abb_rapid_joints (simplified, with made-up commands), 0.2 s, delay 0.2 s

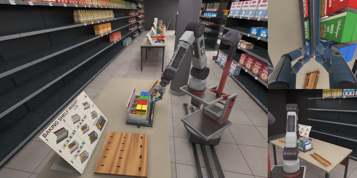R joints -4 20 129 -54 21 94, 790 -35 84, 33 -27 -91, 69 -58 42, 15, tips 18 -16 147, 18 16 147, -18 15 147, -18 -16 147. Torso joints 368. Base. Camera 1408 766 747, -41 -77 -49, -87 48 -4
MoveAbsJ [-4.4,20.2,128.7,-54.3,21.0,94.1], v10, fine, tool0;
g_MoveTo 15.4;
Set_thumb [18.4,-15.8,146.5];
Set_index [18.4,15.6,146.7];
Set_middle [-18.4,15.4,147.0];
Set_ring [-18.4,-15.7,146.6];
Set_torso [368.5];
Set_base [0.0,0.0,0.0];

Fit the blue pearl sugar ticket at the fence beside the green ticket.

MoveAbsJ [-4.8,18.4,128.6,-50.7,22.3,90.5], v80, fine, tool0;
g_MoveTo 19.1;
Set_thumb [18.3,-18.8,146.5];
Set_index [18.4,18.6,146.8];
Set_middle [-18.4,19.4,147.0];
Set_ring [-18.4,-18.7,146.6];
Set_base [0.1,0.2,0.0];
